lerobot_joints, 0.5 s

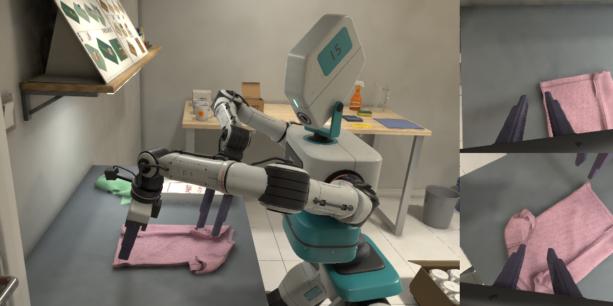R joints 115 1 -94 97 98 -76 50, 394 118 81, 26 17 -95, 73 -68 8, 42. L joints 120 38 -118 82 110 -66 40, 603 211 76, 30 -15 -94, 0 -99 16, 34. Torso joints 194. Base. Camera 451 1064 632, -10 -94 -33, -99 9 5
{"right_j1.pos": 115.4, "right_j2.pos": 0.6, "right_j3.pos": -93.8, "right_j4.pos": 97.1, "right_j5.pos": 98.4, "right_j6.pos": -75.6, "right_j7.pos": 49.5, "right_grip.pos": 33, "left_j1.pos": 119.8, "left_j2.pos": 37.9, "left_j3.pos": -118.2, "left_j4.pos": 82.2, "left_j5.pos": 110.1, "left_j6.pos": -65.8, "left_j7.pos": 39.7, "left_grip.pos": 27, "t1.pos": 194.4, "forward.pos": 0.0, "left.pos": 0.0, "turn_left.pos": 0.0}

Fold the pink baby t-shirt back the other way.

{"right_j1.pos": 114.0, "right_j2.pos": -7.0, "right_j3.pos": -94.5, "right_j4.pos": 89.5, "right_j5.pos": 97.9, "right_j6.pos": -74.5, "right_j7.pos": 64.7, "right_grip.pos": 33, "left_j1.pos": 117.6, "left_j2.pos": 34.3, "left_j3.pos": -118.7, "left_j4.pos": 81.0, "left_j5.pos": 108.1, "left_j6.pos": -64.1, "left_j7.pos": 42.5, "left_grip.pos": 27, "t1.pos": 194.4, "forward.pos": 0.0, "left.pos": 0.0, "turn_left.pos": 0.0}
